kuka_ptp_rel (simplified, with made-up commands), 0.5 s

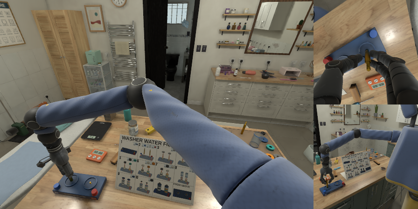R joints 91 -10 -104 74 -76 4 141, 713 312 108, 0 1 -100, 83 56 0, 17, tips 0 -20 177, 15 19 178, -15 19 178. Torso joints 822. Base. Camera 146 -23 801, 83 -22 -51, -25 -97 0

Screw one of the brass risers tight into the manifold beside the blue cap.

PTP_REL {A1 4.33, A2 -1.37, A3 -8.06, A4 1.17, A5 8.01, A6 5.87, A7 -51.24}
GRIP(17.7)
SET_index({index_x 0.0, index_y -1.1, index_z 0.0})
SET_torso({t1 11.7})
